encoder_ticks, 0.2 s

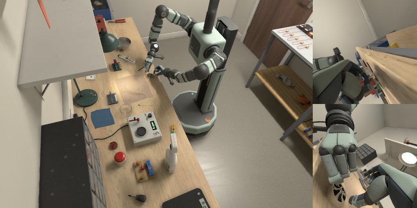R joints 127 0 3 116 -63 34 -73, 512 18 59, 45 47 -76, 41 65 64, 42, tips 14 2 104, 13 76 106, 5 37 63, -8 34 56. L joints 118 38 28 129 -29 17 -165, 468 30 34, 84 -31 -43, 35 94 -1, 0, tips 14 -32 90, 16 -44 92, 5 -37 55, -9 -35 48. Torso joints 669. Base. Camera 832 1123 1115, -21 -58 -79, -95 32 2
3490,2054,2085,3362,1333,2437,1220,42,14,2,104,13,76,106,5,37,63,-8,34,56,3390,2480,2367,3517,1721,2241,171,0,14,-32,90,16,-44,92,5,-37,55,-9,-35,48,669,0,0,2048

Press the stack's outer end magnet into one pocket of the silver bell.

3564,2024,2050,3334,1418,2276,1397,41,13,2,105,12,76,105,5,37,63,-8,34,56,3449,2489,2362,3541,1787,2222,254,0,15,-36,89,16,-39,89,5,-37,55,-9,-36,48,669,0,0,2048
